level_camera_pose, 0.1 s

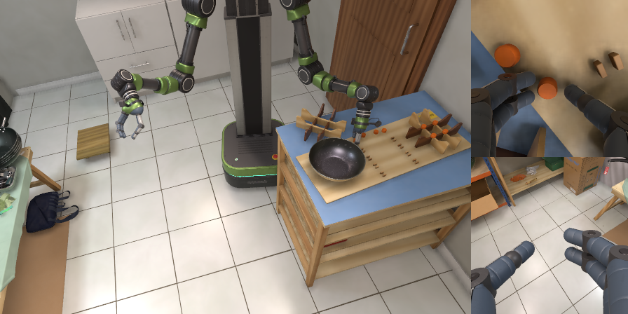R -524 939 949, -19 57 -80, -97 0 24, 32, tips 0 -25 146, 12 24 147, -12 24 147. L 479 1180 1071, 2 100 4, -28 5 -96, 31, tips 0 25 145, 12 -23 147, -12 -23 147. Base. Camera 1206, -6 76 65, 100 8 0
R369735487481557420403500524032t500500500i500500500m500500500 L620795518502600504472505404031t500500500i500500500m500500500 B500500500

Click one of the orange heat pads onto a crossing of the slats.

R369735487481557421403500524032t500500501 L620795518502600505472505404022t500496500i500505500m500505500
